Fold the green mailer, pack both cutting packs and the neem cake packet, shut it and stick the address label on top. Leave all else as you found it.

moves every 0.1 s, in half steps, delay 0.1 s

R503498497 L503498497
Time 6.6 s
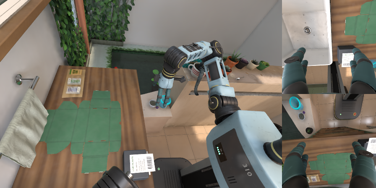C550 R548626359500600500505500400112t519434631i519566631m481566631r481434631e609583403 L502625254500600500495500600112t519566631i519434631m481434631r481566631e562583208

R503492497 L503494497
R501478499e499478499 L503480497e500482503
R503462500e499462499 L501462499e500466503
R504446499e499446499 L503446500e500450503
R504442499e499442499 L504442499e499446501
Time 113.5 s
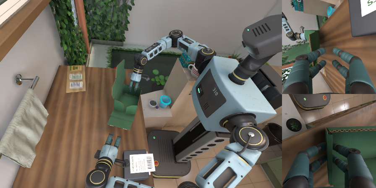C550 R519678404491589456481455413002t519489628i519508627m481508628r481490628e583607473 L499659311517550585489586451016t519516631i519484631m481485631r481516631e565624252

R502500496519500496500 L514516550t500501500i500498500m500498500r500501500
R500500492530500494500 L509516530
R499498490538500491500 L505512514r500502500
R499498490546500490500r500539465 L503510503i500498500
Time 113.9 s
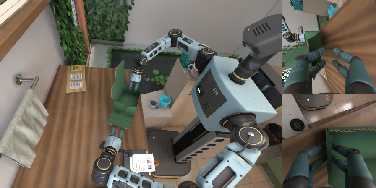C550 R519678403492593463480462410002t519489628i519508627m481508628r481490628e580606471 L502662320518550585490587451017t519517631i519483631m481483631r481517631e566625253

R499500490548500490500 L500508500t500505500i500494501m500495501r500505500
R499500487550500492500m501469478 L503510506501500499500i500493501
R498500486550500492500 L504512516504500499500t500506500i500491500m500494500r500506500
R498500483551500490500i501471480m501470479 L507522534507500499500t500506500i500489500m500493500r500506500
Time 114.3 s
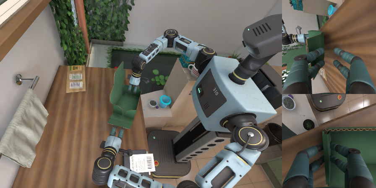C550 R519678402497599486479486403002t519488628i519507627m481507627r481489629e570605465 L502663321518550585490587451024t519521631i519480631m481480631r481520631e566626254

R498502483550500492500 L510528551510500499500i500489500r500506500
R498502486538500494500t500525485i501472481m501471481r501540463e445492436 L512524568511500498500t500506500i500488500m500493500r500507500
R499502490526500495500e463490455 L515514577514500498500t500505500i500489500m500494500r500506500
Re480494473 L517504583517500498500t500505500i500489500m500494500r500505500e495524530
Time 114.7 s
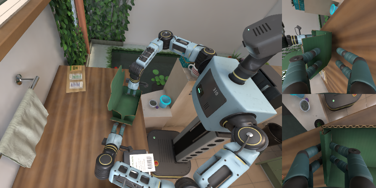C550 R518678400502599511479512403002t519488628i519506626m481507626r481489629e560604455 L503667327518546587490589455040t519527631i519471631m481474631r481527631e565630257

R501500499507500499500 L517500580519500496500
R503500500i501472482m501471481 L515500560m500498500
Li500497500
Li500499500
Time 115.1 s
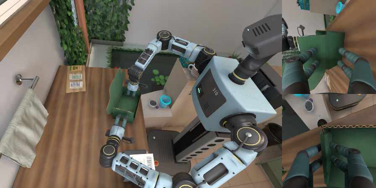C550 R518678400503599517479517404002t519488629i519506626m481507626r481489629e557603452 L505668339519537591492593464053t519531631i519462631m481468631r481531631e565633261

L504498504i500501500
Li500502500
Ri501473483m501471482r501540462 Li500503500
L503500503t500503500i500501500m500497500r500503500
L504498519499498501500
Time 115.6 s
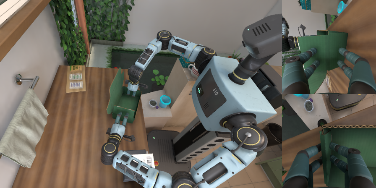C550 R518678400503598517479517404002t519488629i519506626m481507627r481489629e557603452 L506668341519536591493593465052t519532631i519463631m481468631r481531631e565634261

L506498536494496503500i500501500
L509498544480496505500
Rt500525484i501473483m501472482r501540461 L509500541464498506500t499500500m500501500r500499500
L507502534453500509500t500499500i500503500m500499500r500499500
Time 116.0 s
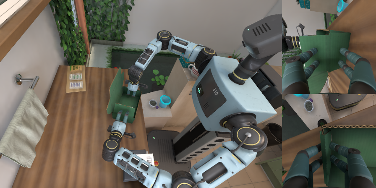C550 R518678400503598517479517404002t519488629i519506626m481507627r481489629e557603452 L506668345518539590492592462054t519534631i519464631m481467631r481534631e564634262

L506504527447500511500t500498500i500504500m500501500r500498500
L506508521444500511500t500493499i500510499m500510499r500490498
R501500499500500500500 L505510517444500511500t500485497i500522496m500523495r500477495e463448516
R503500500497500500500i501473484m501472483r501540460 L505514514444500511500t500475492i500536487m500537486r500463486
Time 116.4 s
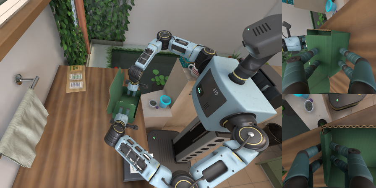C550 R518678400503599517479517404002t519488628i519506626m481507627r481489629e557603452 L507669349515562577488578439049t519532631i519467631m481468631r481531631e561628262

R503500500494500500500 L502516511444500511500t500478493i500533487m500535486r500466486
R503500500490500501500 L504516513444500511500t500490498i500513496m500515495r500480493
R503500500487500504500 L504518513444500511500t500498500i500501500m500504499r500491497
R501500499483498505500 L504520513444500511500t500502501i500497501m500498500r500500501
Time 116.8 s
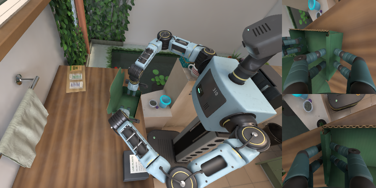C550 R518678400503599514478515404002t519488628i519507627m481507627r481489629e558603453 L507672350511583555484556418013t519517627i519488626m481488627r481517628e555620266

R501500499480498505500 L504526510446500510500t500505504i500493505m500494504r500504503
R500500500481498504500 L503526506453500509500t500500502i500502501m500503501r500498501
R500500500484500504500 L501522501459500506500t500491498i500515495m500516495r500484495
R501500499484500504500 L502516496464500506500t500478490i500532482m500532482r500467483
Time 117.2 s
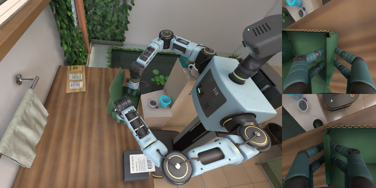C550 R518678400501600505478505403002t519489628i519507627m481508627r481489628e562604457 L507675351505596528482529406022t519521630i519483629m481483629r481520630e550615274

R501502499487500504500i501471482m501470482r501540460 L502512493470500506500t500472484i500538472m500539472r500459472
R501502499487498504500i501471482m501470481r501540460 L502508493476500504500i500533476m500534475e491486531
R500502497489498502500 L502506490483500502500t500477487i500528479m500529478r500464474e494488520
Ri501470481m501469480r501539460 Lt500478488e495492513
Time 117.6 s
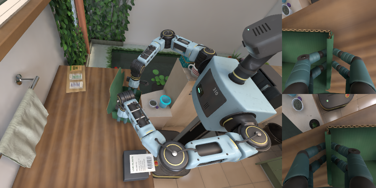C550 R518678401499600497478497403002t519489628i519508628m481509628r481490628e565604460 L507677350501599511481511402003t519513627i519494625m481494626r481513628e548612280

L502504490499500499500
Rt500523486i501470480m501469480r501539461 L500502489511502495500m500530478
L500500489524502494500
Ri501469480m501468479r501539461 L500498489534500493500
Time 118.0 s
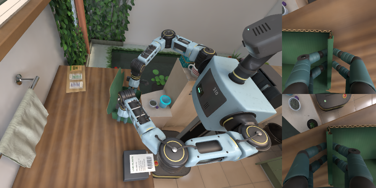C550 R518678400498600493478493403002t519490627i519508628m481509628r481490628e566604461 L507677350501600508481508402003t519513627i519494625m481494626r481512628e547611281

L500496489537500493500
L500496492529500492500
Li500530477m500531476r500465475
R503502503 L503500497497502500500
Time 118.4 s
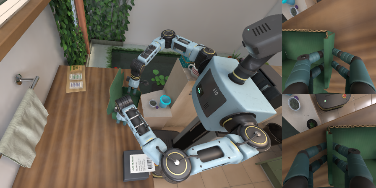C550 R518678400498600493478493403002t519490627i519508628m481509628r481490628e566604461 L507677349504597525482525405003t519512627i519493626m481492627r481512627e550614274

Ri501469479m501468479r501539461 L503504500480502502500
L504510502469500505500
L503512503464500506500
L504512502473500503500
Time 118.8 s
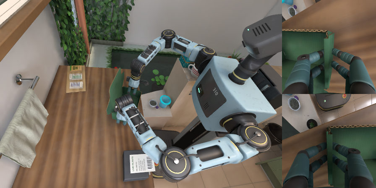C550 R518678400498600493478493403002t519490627i519509628m481509628r481490628e566604461 L507677349503598519481519404003t519512627i519493626m481492627r481512627e549613276

L503512500
hold
hold
L503512497499500499500
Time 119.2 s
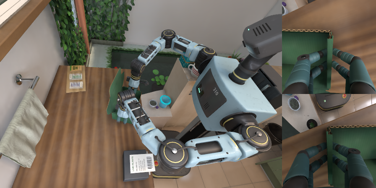C550 R518678400498600493478493403002t518490627i519509628m481509628r481490628e566604461 L507677349501600507481507402003t519512627i519494626m481493626r481512628e547611281

hold
hold
R501500501t500517491i501475485m501475485r501533473
Rt500506497i500491496m500491496r500513493
R501498501t500499500i500501500m500501500r500499500
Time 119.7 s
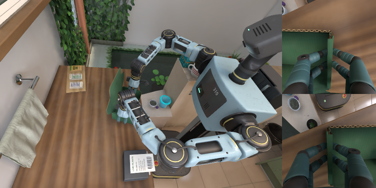C550 R518678400498600493478493403003t518490628i519509628m481509628r481490628e566604461 L507677349500600507481506402003t519512627i519494626m481493626r481512628e547611282

R501494501t500497500i500503500m500503500r500497500
R501468501t500495500i500504500m500504500r500495500
R501440501t500486502i500515501m500514501r500487502 L503510494
R500416500t500488503i500517502m500517502r500487503 L508508479501488499500
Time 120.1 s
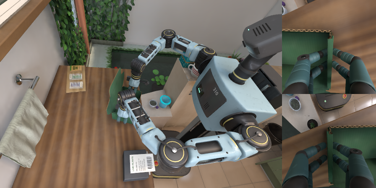C550 R518675400498600493479493403012t518486628i519514629m481514629r481487628e566604461 L507677349500600506481506402003t519513627i519494625m481493626r481512628e547611282

R498410504500502500500t500492503i500512502m500511502r500491503 L512506461501476499500
R484426529493516501500i500505501r500495501 L516502447501466499500e511498451
R467448561484534504500t500499500m500500501r500500501 L520500440500462497500e514494445
R449468598473558506500t500505499i500490498m500490498r500510498 L519500441500462497500
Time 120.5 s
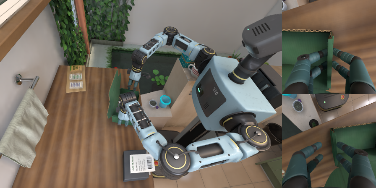C550 R517663403497600492475491404035t518475631i519527631m481527631r481476631e568600463 L508677344499600507493507400003t519513627i519494626m481493626r481512628e548611277

R437476623464578509500t500503500i500496500m500496500r500502500e575498553 L520500445500462497500i500529479m500530478r500465474
R434480631459590509500t500510497i500486496m500485495r500514495e576496549 L520500448501460499500
R435480627457598510500t500501501i500499501m500500501r500498501 L520500448501460499500
R440480620456600511500t500505499i500491498m500491498r500509498 L518500450501460499500
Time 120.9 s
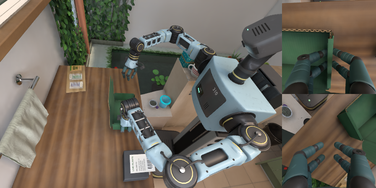C550 R507659420487596476440473425020t518481629i519518629m481518629r481484629e579599471 L511677336498600507514507401003t519513627i519494626m481493626r481512628e551610268

R443482611456600511500t500496502i500504502m500504502r500496502 L517502451501460499500
R446484606454600513500t500504499i500493498m500493498r500507498 L515502455500462497500
R449484603454602513500t500498501i500503501m500503501r500497501 L514504457499462499500
R450486599454602513500t500504499i500495499m500495499r500504499 L514506457499460499500
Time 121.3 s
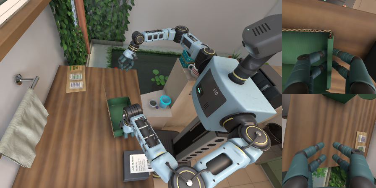C550 R497656438465587466414456475017t518482630i519515629m481515629r481486629e589600476 L513677328497600506535507406003t519513627i519494626m481493626r481512628e554610261

R450484596456602511500t500500501i500502502m500502502r500497502 L514510459500462500500
R451484593454600510500t500506499i500492498m500492498r500508498 L511512465501468499500
R449484592453600511500t500501501i500501502m500501502r500498502 L508512473501476499500t500481490i500526482m500528481r500467477
R449486592454600513500t500507498i500490497m500490497r500510497 Lt500484492i500522487m500523486r500472482
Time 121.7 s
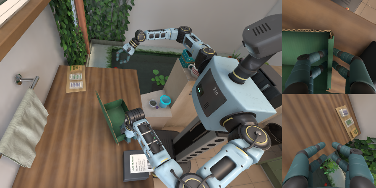C550 R489654454443577472419453535012t518485630i519513630m481513630r481488630e595600478 L514677323495600506552507415003t519513627i519494626m481493626r481512628e557611256

R446484592454602513500t500500501i500502502m500502502r500497502 L505510487500492497500t500489495i500515492m500516491r500479489
R445484593456602511500t500504499i500494498m500494498r500506498 Lt500496499i500505498m500506498r500493497
R442482596456600511500t500498502i500504502m500503502r500496502 L502504493t500501500i500499500m500499500r500501500
R438480600454600513500t500503499i500496499m500495499r500504499e456500489 L503484494t500502500i500497500m500497500r500503500
